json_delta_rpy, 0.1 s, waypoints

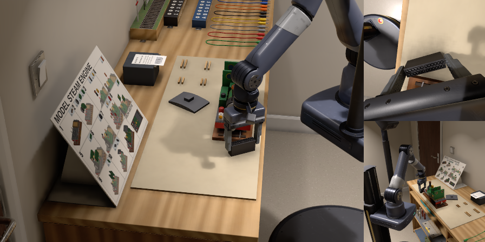R 78 469 891, 1 0 -100, 17 99 0, 83. Base. Camera -1068 1406 1904, 71 -45 -54, -54 -84 0

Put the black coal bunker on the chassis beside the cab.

{"arm": {"position": {"x": -0.2, "y": -0.2, "z": -0.2}, "rotation": {"roll": 0.0, "pitch": 0.4, "yaw": -0.7}, "grip": 0.38}, "base": {"forward": 0.3, "left": -0.4, "turn_left": 0.0}}
